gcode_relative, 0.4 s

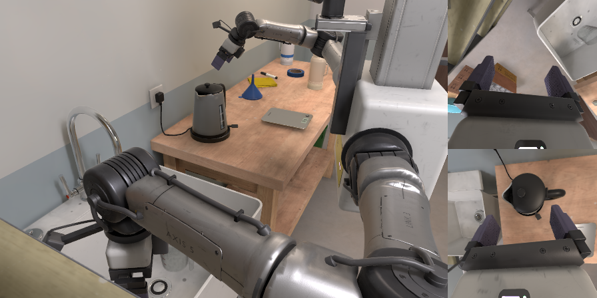R 522 -489 1222, 55 -10 -83, -16 -99 1, 94. L 407 486 1180, 4 -2 -100, 34 -94 3, 94. Base. Camera 201 786 1603, 20 -83 -51, -97 -24 0

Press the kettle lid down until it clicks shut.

M2
